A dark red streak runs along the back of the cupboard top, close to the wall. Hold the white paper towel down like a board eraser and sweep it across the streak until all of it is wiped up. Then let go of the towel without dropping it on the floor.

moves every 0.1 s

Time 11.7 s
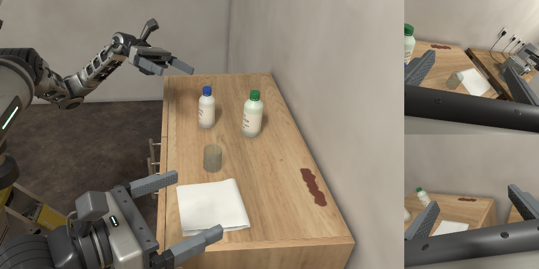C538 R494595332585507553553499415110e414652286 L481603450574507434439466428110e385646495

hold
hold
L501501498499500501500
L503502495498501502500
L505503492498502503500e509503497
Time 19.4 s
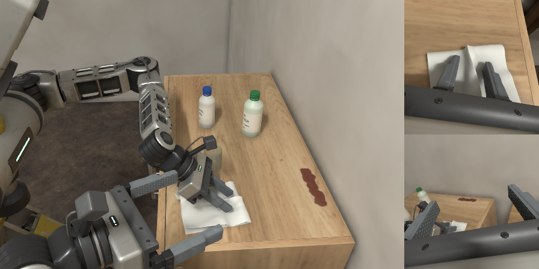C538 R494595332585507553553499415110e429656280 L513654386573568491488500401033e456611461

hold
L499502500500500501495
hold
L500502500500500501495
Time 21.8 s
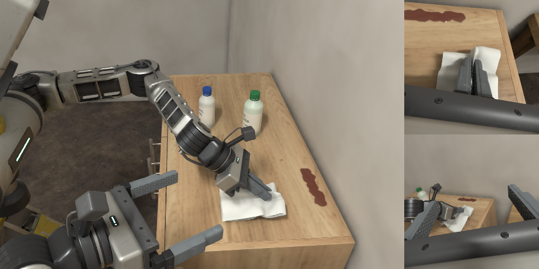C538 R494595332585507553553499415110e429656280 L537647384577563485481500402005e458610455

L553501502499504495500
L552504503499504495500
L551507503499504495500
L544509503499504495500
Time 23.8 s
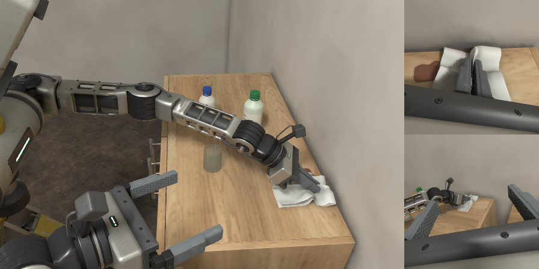C538 R494595332585507553553499415110e429657280 L566654398579559482477500403005e459619440

L498504533501495505500
L498505534501495505500
L497505533501495504500
L497505533501495504500
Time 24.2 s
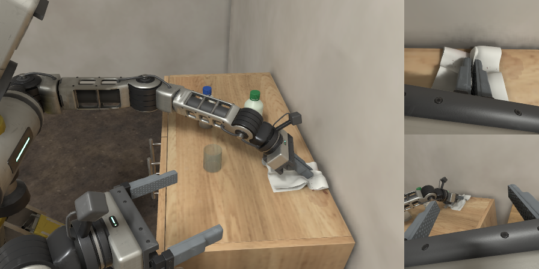C538 R494595332585507553553499415110e429657280 L565654410577563487484499401005e459618449

L497505528501495503500
L498505520
L499505505
L500505492501501501500
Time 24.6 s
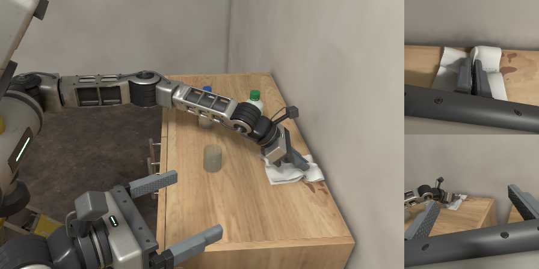C538 R494595332585507553553499415110e429657280 L565654416576564490487500401005e458618454

L500505477500503500500
L501505465499505498500
L501504461499506497500
L502504462499506497500
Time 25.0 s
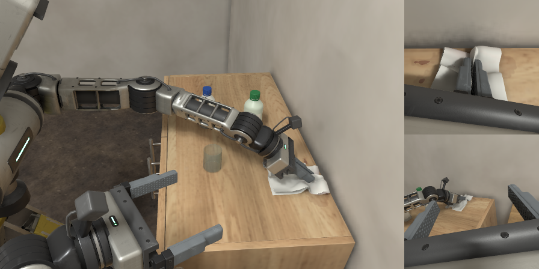C538 R494595333585507553553499415110e429656280 L566654403578560485480500402005e459618447

L502504468499505497500
L501504477499503498500
L502505495499501500500
L503505510500499503500
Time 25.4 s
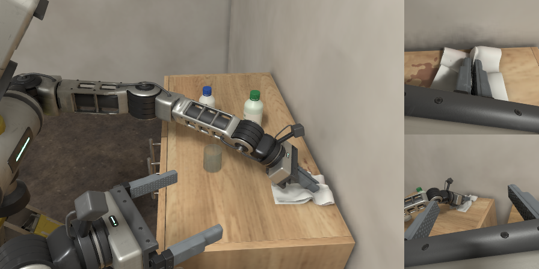C538 R494595332585507553553499415110e429656280 L566654397579558481477500403005e459619441

L504505527501496504500
L503505539502494505500
L500505543501493505500
L498506541501494505500
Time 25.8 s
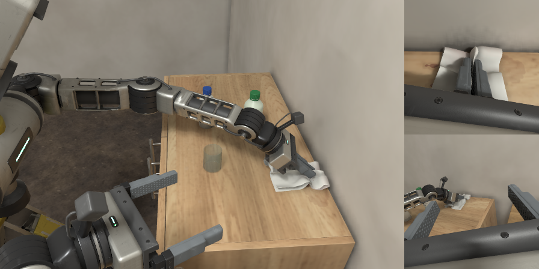C538 R494595332585507553553499415110e429656280 L567654411577563487484499401005e459618447

L498506535501495504500
L498505526501496503500
L499505510
L501505494501500501500
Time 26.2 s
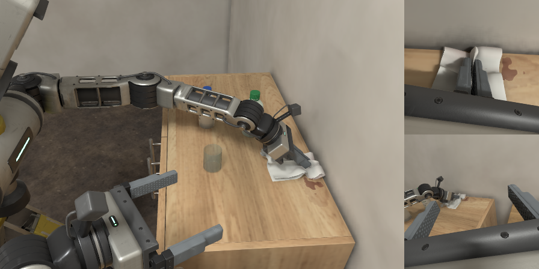C538 R494595332585507553553499415110e429657280 L567654419576564491488500401005e458618452

L502505480500503500500
L502505469500505498500
L502505466499505498500
L502505466499505498500
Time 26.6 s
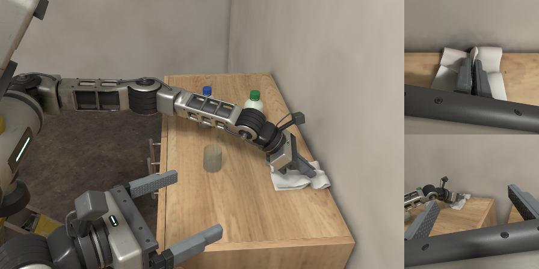C538 R494595332585507553553499415110e429656280 L568654408577562487483500402005e459619445

L501505471499504498500
L500505479499503499500
L498504493
L496505506500500502500
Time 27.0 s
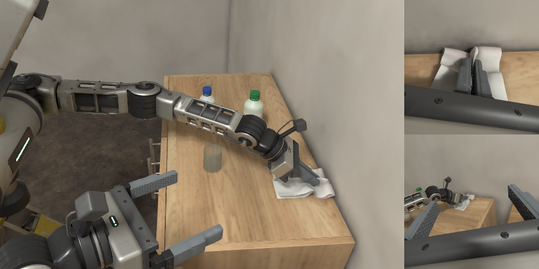C538 R494595332585507553553499415110e429656280 L568654402578560484480500402005e459619441

L494505519500497504500
L494505529501495504500
L495505534501495504500
L496505534501495504500
